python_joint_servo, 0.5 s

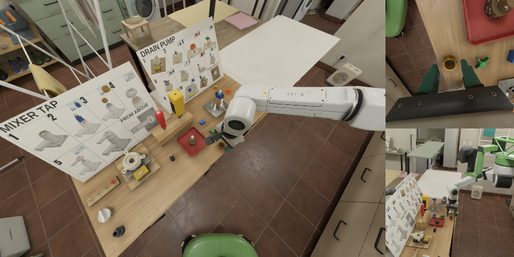R joints 45 79 -114 106 -108 70 -61, 703 62 42, 0 0 -100, 79 62 0, 48. Torso joints 551. Base. Head 0 63. Camera 505 195 572, 45 0 -89, 0 -100 0
arm.servo_j([0.781, 1.383, -1.997, 1.857, -1.888, 1.229, -1.063])
arm.gripper.move(0.048)
torso.move(0.551)
base.move(0.000, 0.000, 0.000)
head.move(-0.002, 1.100)

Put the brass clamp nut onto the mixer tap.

arm.servo_j([0.773, 1.355, -2.023, 1.821, -1.914, 1.204, -1.073])
arm.gripper.move(0.008)
head.move(0.000, 1.098)
